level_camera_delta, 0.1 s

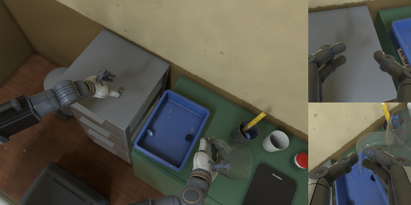R 239 785 201, 44 46 77, 58 51 -63, 3, tips 0 -10 145, 12 10 146, -12 11 146. L -101 858 449, 52 68 51, 70 0 -71, 44, tips 0 31 146, 12 -30 147, -12 -30 147. Camera 1006, 5 92 40, 100 -5 0

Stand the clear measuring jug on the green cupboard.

R512515486490498485497t500520490i500482491m500486494 L513513494499499501501t500500500i500500500m500500500
